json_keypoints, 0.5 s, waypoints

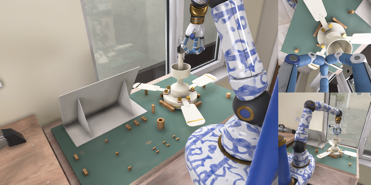R 480 -211 344, 8 0 -100, 100 3 8, 4, tips 0 -8 131, 10 5 133, -10 4 133. Base. Camera -172 553 733, 71 -47 -52, -59 -81 -8
{"arm": {"points": [471.3, -211.6, 463.2, 468.2, -211.5, 342.6, 492.6, -210.8, 344.5], "thumb": [0.0, -8.4, 131.4], "index": [10.3, 5.4, 132.6], "middle": [-9.8, 4.4, 132.8]}, "base": [0.0, 0.0, 0.000]}

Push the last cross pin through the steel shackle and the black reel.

{"arm": {"points": [483.0, -211.1, 464.2, 482.5, -211.1, 343.7, 502.4, -210.0, 345.3], "thumb": [0.0, -5.3, 129.6], "index": [1.1, 2.5, 126.1], "middle": [-0.8, 3.4, 127.7]}, "base": [0.0, -0.1, 0.000]}
